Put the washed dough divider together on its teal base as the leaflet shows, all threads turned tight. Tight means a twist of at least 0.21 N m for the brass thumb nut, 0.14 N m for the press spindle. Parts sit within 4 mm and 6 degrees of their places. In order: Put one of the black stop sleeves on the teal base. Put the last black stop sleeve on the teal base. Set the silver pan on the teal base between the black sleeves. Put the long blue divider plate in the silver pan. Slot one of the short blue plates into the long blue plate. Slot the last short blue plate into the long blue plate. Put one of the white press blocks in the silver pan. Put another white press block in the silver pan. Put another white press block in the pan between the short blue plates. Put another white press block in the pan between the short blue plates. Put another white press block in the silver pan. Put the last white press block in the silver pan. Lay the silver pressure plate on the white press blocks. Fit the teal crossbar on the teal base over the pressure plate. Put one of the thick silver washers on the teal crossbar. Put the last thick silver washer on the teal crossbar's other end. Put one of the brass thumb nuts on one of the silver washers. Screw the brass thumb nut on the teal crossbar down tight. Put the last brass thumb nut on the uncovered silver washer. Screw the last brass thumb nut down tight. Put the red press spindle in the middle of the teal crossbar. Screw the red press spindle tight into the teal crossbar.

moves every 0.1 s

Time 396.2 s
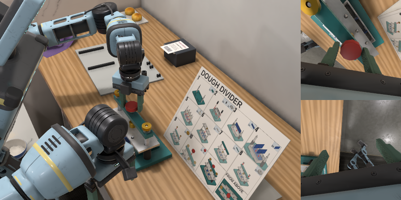C538 R476687395501600500435500424110e415654352 L481704497500600501591500459051e458655570

hold
hold
L500500500500501500492
hold
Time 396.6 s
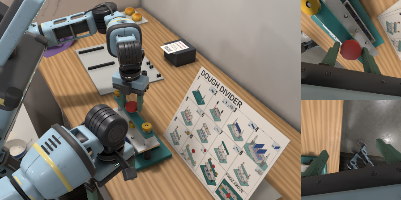C538 R476687395501600500435500424110e415654352 L481704497500600501591500458045e458655570

L500500500500500500500
L500500500500500500492
hold
hold
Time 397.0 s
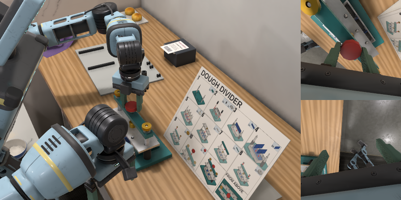C538 R476687395501600500435500424110e415654352 L481704497500600501591500459044e458655570

L500501500500503500500
L500501500500521500500e500500500
L500501500500541500500
L500501500500550500500
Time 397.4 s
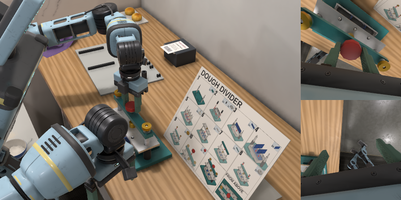C538 R476687395501600500435500424110e415653352 L481704497500600501567501426044e458655570

L500501500500551500500
L500501500500551500500e501504499
L500501500500551500500
L500501500500551500500
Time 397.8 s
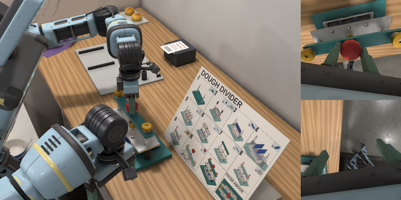C538 R476687395501600500435500424110e415654352 L481704497500600501497501400044e458658570

L500501500500552500500e501505499
L499501500500551500500
L499501500500551500500e500502501
L499501500500551500500
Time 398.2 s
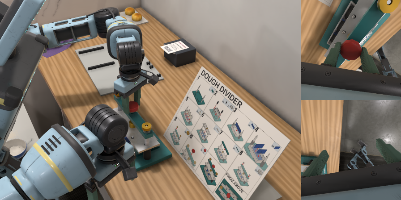C538 R476687395501600500435500424110e415654352 L481704497500600501429501429044e458659570

L499501500500552501500
L499501500500552501500
L499501500500552500500e500503501
L499501500500552500500
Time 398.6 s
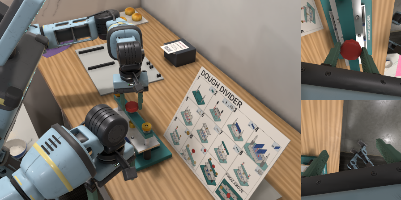C538 R476687395501600500435500424110e415653352 L481704497500600501400500499044e459661570

L499501500500551501500
L499501501500551500500
L499501501500551500500e500502501
L499501501500552501500
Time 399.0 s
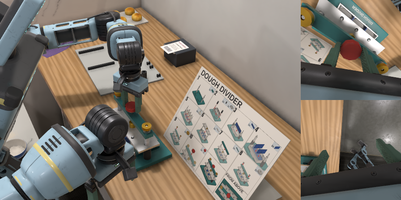C538 R476687395501600500435500424110e415653352 L481704497500600501427499568044e459663569

L499501501500551500500
L499501501500551500500e500503501
L499501501500552500500
L499501501500551500500
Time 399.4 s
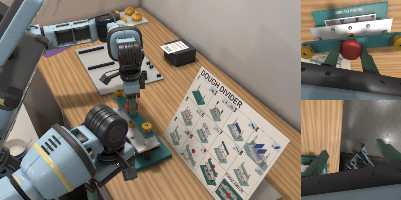C538 R476687395501600500435500424110e415654352 L481704497500600501495499600044e459664569

L499501501500551500500e500501500
L499501501500552500500
L499501501500552500500
L500501501500551501500
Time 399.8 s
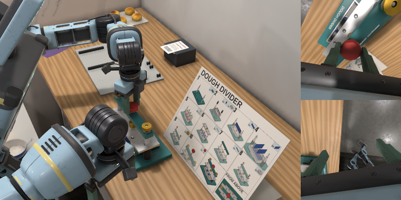C538 R476687395501600500435500424110e415653352 L481704497500600500565499576044e459665569

L500501501501548501500e500501500
L500501501500530500500
L500501501500511500500
hold
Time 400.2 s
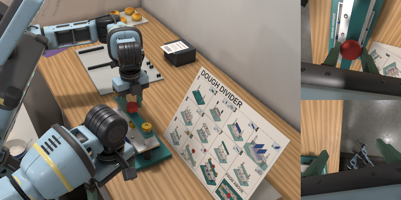C538 R476687395501600500435500424110e415653352 L481704497500600500588500547044e459665569

hold
L500501501500500500510
L500501501500500500507
hold
hold
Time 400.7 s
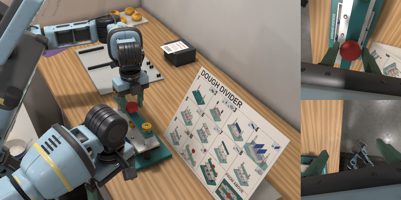C538 R476687395501600500435500424110e415653352 L481705497500600500588500547051e459665570

L500500500500496500500
L500500499500478500500
L500500499500459500500
L500499500500451500500e500497500
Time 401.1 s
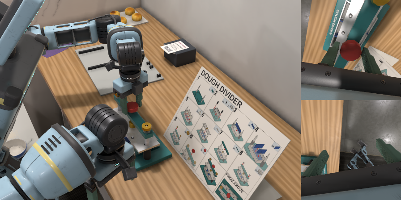C538 R476687395501600500435500424110e415653352 L481705497500600500570500572051e459666569

L500499500500449500500
L500500500500448500500
L500500500500449500500e500497499
L500500500500449501500
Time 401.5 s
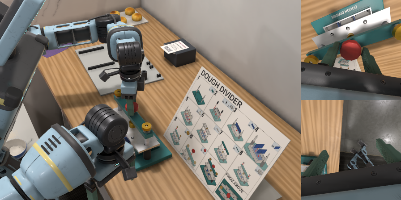C538 R476687395501600500435500424110e415653352 L481705497500600501500499600051e459665569

L500500500500449500500e500495499
L500500500500448500500
L500499500500448500500
L500500500500448500500e500496499
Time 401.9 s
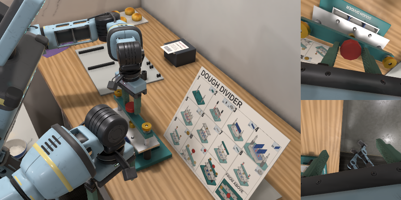C538 R476687395501600500435500424110e415654352 L481704497500600501431500572051e459663570

L500501500500449500500
L500500500500449500500
L500500500500448501500e499494501
L500500500500448501500
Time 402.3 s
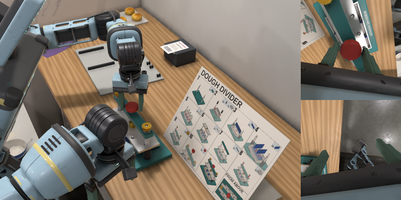C538 R476687395501600500435500424110e415654352 L481705497500600501400500504051e459662570

L500499500500449500500
L500500500500449500500
L500500500500449500500
L500500500500449500500e499494501
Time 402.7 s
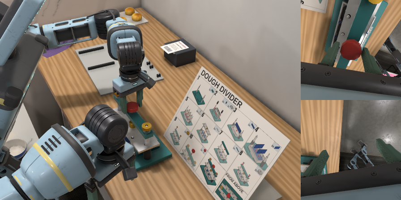C538 R476687395501600500435500424110e415653352 L481704497500600501425500434051e459661570

L500500500500448500500
L500500500500448500500
L500500500500449500500
L500500500500449500500e499495501
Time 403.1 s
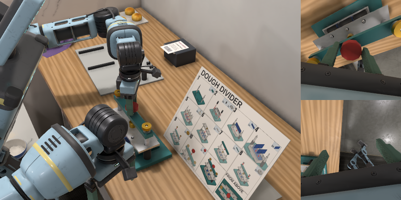C538 R476687395501600500435500424110e415653352 L481705497500600501493501400051e458659570

L499500499500449500500
L500500499500449500500
L500500500500449500500e499495501
L500500500499448500500
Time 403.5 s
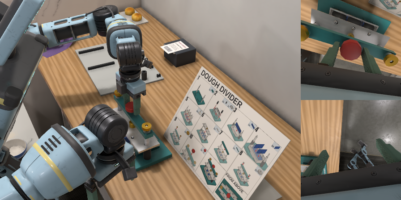C538 R476687395501600500435500424110e415653352 L481705497500600501564501423051e458657570

L500499500499452500500e499493501
L500500500500470500500
L500500500500489500500
L500500500
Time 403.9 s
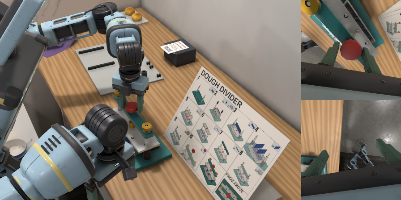C538 R476687395501600500435500424110e415653352 L481705497500600501592500460051e458655570

hold
hold
hold
L500500500500500500492
hold
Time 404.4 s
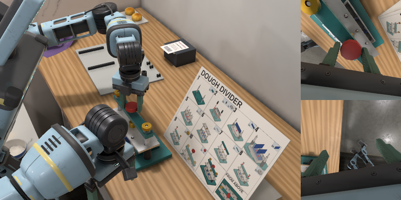C538 R476687395501600500435500424110e415653352 L481704497500600500592500460045e458655570

hold
L500500500500500500492
hold
hold
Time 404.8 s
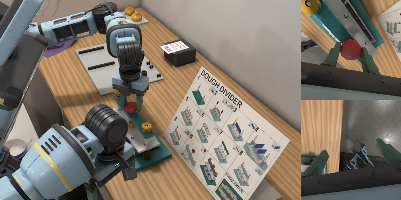C538 R476687395501600500435500424110e415653352 L481704497500600500592500460045e458655570

L500500500500512500500
L500501500500532500500
L500501500500546500500
L500501500500551500500e501504499
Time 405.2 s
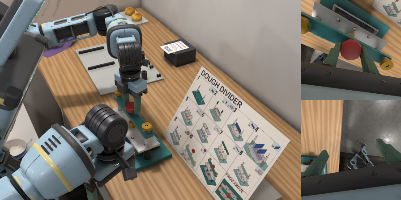C538 R476687395501600500435500424110e415653352 L481704497500600500561500421045e458657570

L499501500500551500500
L499501500500551500500
L499501500500551500500e501505499
L499501500500552500500
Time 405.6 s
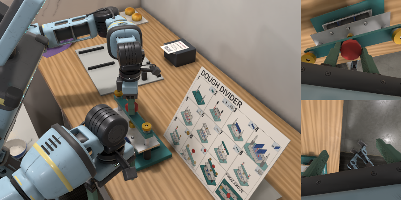C538 R476687395501600500435500424110e415653352 L481705497500600501489501401045e458659570

L499501500500552500500
L499501500500552501500e500503501
L499501500500552501500
L499501500500552500500
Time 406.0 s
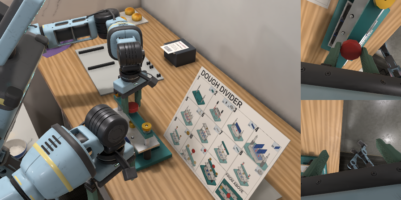C538 R476687395501600500435500424110e415653352 L481705497499600501423500436045e459660570

L499501501500551500500
L499501501500551501500e500503501
L499501501500552500500
L499501501500552500500
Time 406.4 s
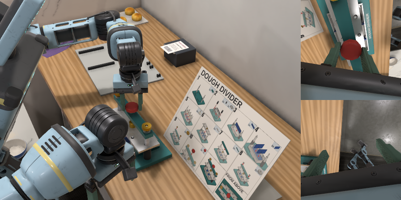C538 R476687395501600500435500424110e415653352 L481705497500600501400500508045e459662570

L499501501501551500500e500501500
L499501501501552500500
L499501501500551500500
L500501501500551501500
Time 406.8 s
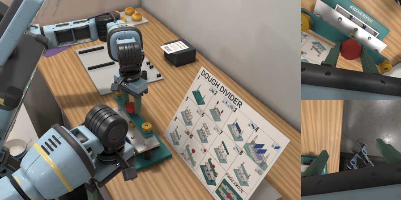C538 R476687395501600500435500424110e415653352 L481705497500600501434499575045e459663569

L500501501500551500500e500503501
L500501501500552500500
L500501501500552500500
L500501501500551500500e500500500
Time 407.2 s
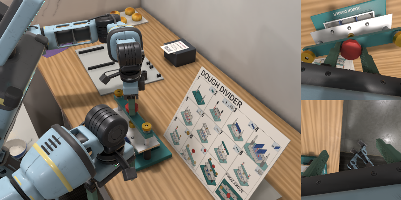C538 R476687395501600500435500424110e415653352 L481705497500600501505499600045e459665569

L500501501500551500500
L500501501500551500500
L500501501500551500500
L500501501500552500500e500501501
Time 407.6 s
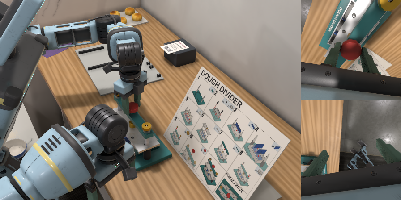C538 R476687395501600500435500424110e415653352 L481705497500600501573499569045e459666569

L500501501500541500500
L500501501500520500500
hold
hold
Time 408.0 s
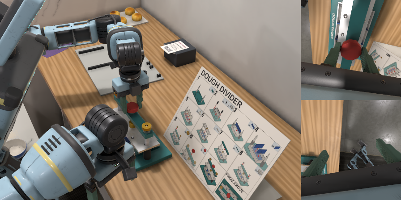C538 R476687395501600500435500424110e415654352 L481705497501600500589499546045e459666569

L500501501500499500510
L500501501500499500507
hold
hold
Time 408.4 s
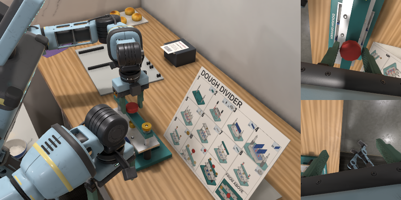C538 R476687395501600500435500424110e415654352 L481705497500600500588499547052e459666570

L500500499500497500500
L500500499500479500500
L500499500500459500500
L500499500500450501500e500496499
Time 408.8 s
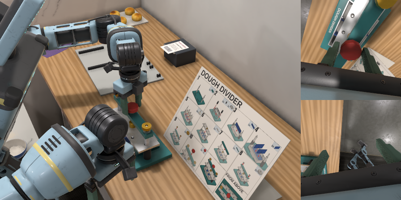C538 R476687395501600500435500424110e415654352 L481705497500600500563499578052e459666569

L500500500500449501500
L500500500500448500500
L500500500500448500500
L500500500500449500500e500495499
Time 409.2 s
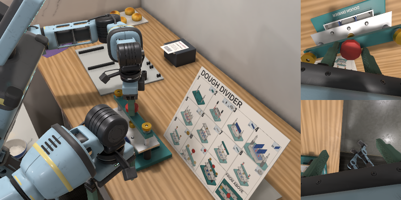C538 R476687395501600500435500424110e415653352 L481705497500600500491500600052e459665569

L500500500500449500500
L500499500500449500500
L500500500500448500500
L500500500500449501500e500496499
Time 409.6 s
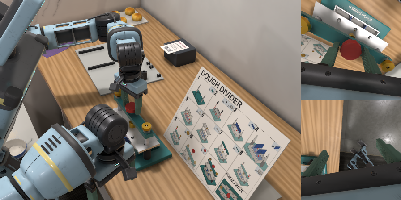C538 R476687395501600500435500424110e415653352 L481705497500600501424500565052e459664570

L500500500500448501500
L500500500500448500500
L499500500500449500500e500496499
L500500500500449500500
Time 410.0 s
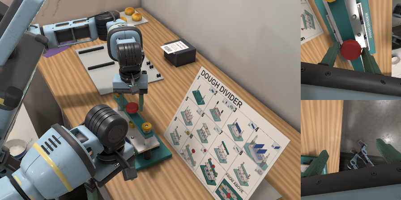C538 R476687395501600500435500424110e415653352 L481705497500600501400500494052e459662570

L500500500500449500500
L500500500500448500500e500496499
L500500500500448500500
L500500500500448500500
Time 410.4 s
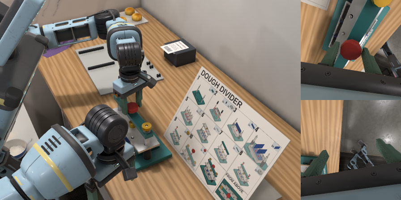C538 R476687395501600500435500424110e415654352 L481705497500600501433501426052e459661570

L500500500500449501500e499495501
L500500500500449501500
L500499500500449500500
L500500500500449500500e499494501
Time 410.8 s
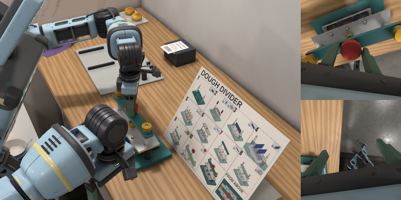C538 R476687395501600500435500424110e415653352 L481705497500600501493501400052e458659570

L500500500500448500500
L500500500500448500500
L500499500500449500500
L500500500500449500500
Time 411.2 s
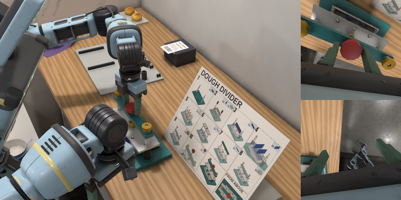C538 R476687395501600500435500424110e415654352 L481705497500600501571501430052e458657570

L500500500500452500500e499493500
L500500500500469500500
hold
hold
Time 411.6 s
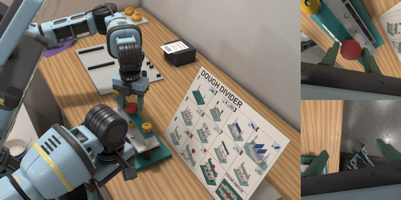C538 R476687395501600500435500424110e415654352 L481705497500600501592501460052e458656570

hold
L500500500500500500492
hold
hold
L500500500500500500492
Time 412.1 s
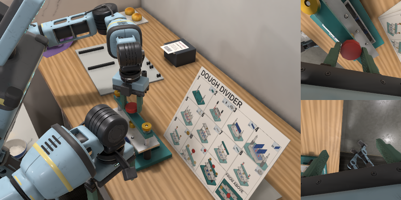C538 R476687395501600500435500424110e415654352 L481705497500600501592501460045e458656570

hold
hold
L500500500500512500500
L500500500500532500500
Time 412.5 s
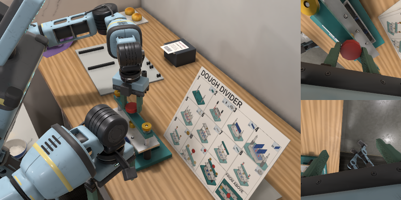C538 R476687395501600500435500424110e415654352 L481705497500600501589501454045e458656570

L500500500500546500500
L500500500500551500500e501505499
L500500500500552500500
L500500500500551500500e500502501
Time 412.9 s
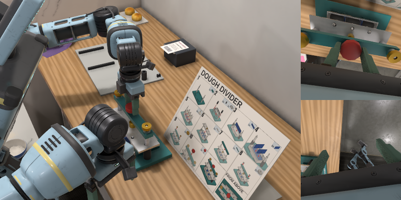C538 R476687395501600500435500424110e415653352 L481705497500600501536501407045e458658570

L500500500500551500500
L500500500500552500500
L500500500499552500500
L499500500500551500500e500503501
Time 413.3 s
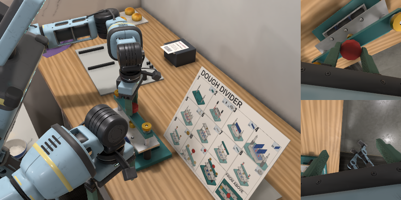C538 R476687395501600500435500424110e415654352 L481705497500600501461501408045e459660570

L499500500500552500500
L499500500500552500500
L499500500500551500500e500503501
L499500500500551501500
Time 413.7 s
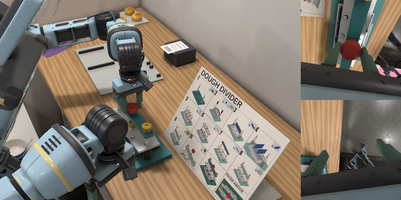C538 R476687395501600500435500424110e415653352 L481705497500600501408500460045e459662570

L499500500500552501500
L499500500500551500500e500503501
L499500500500552500500
L499501500500552501500e500501500
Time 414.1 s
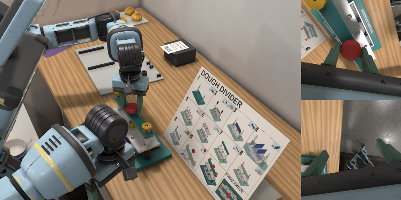C538 R476687395501600500435500424110e415653352 L481705497500600501407500536045e459663569

L499501501500551500500
L499501501500551500500
L499501501500551501500
L499501501500552500500e500502501
